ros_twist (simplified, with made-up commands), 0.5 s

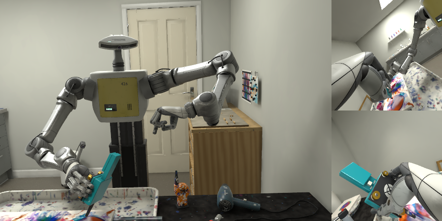R 727 12 1008, 30 86 -41, 95 -22 24, 86, tips 10 1 134, 26 103 137, 7 102 136, -10 103 132. L 564 221 1150, 0 -57 -82, 0 82 -57, 0, tips 23 -48 86, 19 -52 135, 7 -47 80, -11 -43 71. Base. Camera 1649 283 1437, -98 -2 -18, -1 100 -4

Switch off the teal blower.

right_twist: {linear: {x: -0.017, y: -0.011, z: 0.003}, angular: {x: 0.10, y: -0.16, z: 0.05}}
right_gripper: {position: 0.071}
right_thumb: {thumb_x: 0.000, thumb_y: 0.000, thumb_z: 0.000}
right_index: {index_x: 0.000, index_y: 0.000, index_z: 0.000}
right_middle: {middle_x: 0.000, middle_y: 0.000, middle_z: 0.000}
right_ring: {ring_x: 0.000, ring_y: 0.000, ring_z: 0.000}
left_twist: {linear: {x: 0.000, y: 0.000, z: 0.000}, angular: {x: 0.00, y: 0.00, z: 0.00}}
left_gripper: {position: 0.000}
left_thumb: {thumb_x: 0.000, thumb_y: 0.000, thumb_z: 0.000}
left_index: {index_x: 0.000, index_y: 0.000, index_z: 0.000}
left_middle: {middle_x: 0.000, middle_y: 0.000, middle_z: 0.000}
left_ring: {ring_x: 0.000, ring_y: 0.000, ring_z: 0.000}
cmd_vel: {linear: {x: 0.000, y: 0.000}, angular: {z: 0.000}}
